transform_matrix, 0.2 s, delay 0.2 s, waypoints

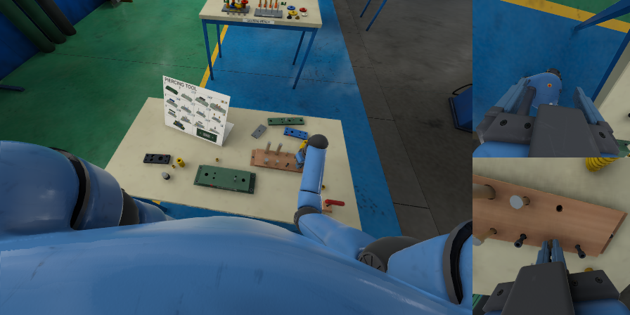R 512 -269 50, 0 0 -100, 39 -92 0, 8. L 29 531 78, 0 0 -100, 100 2 0, 94. Base. Camera 94 10 831, 46 8 -88, 16 -99 0
right matrix: 0.921 0.389 -0.004 0.512 0.389 -0.921 0.001 -0.269 -0.003 -0.002 -1.000 0.050; gripper: 0.008
left matrix: -0.020 1.000 0.001 0.029 1.000 0.020 -0.003 0.531 -0.003 0.001 -1.000 0.078; gripper: 0.094
base: 0.000 0.000 0.000

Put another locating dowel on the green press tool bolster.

right matrix: 0.921 0.389 -0.002 0.511 0.389 -0.921 0.001 -0.268 -0.001 -0.002 -1.000 0.071; gripper: 0.000
left matrix: -0.014 1.000 0.000 0.029 1.000 0.014 -0.001 0.531 -0.001 0.000 -1.000 0.078
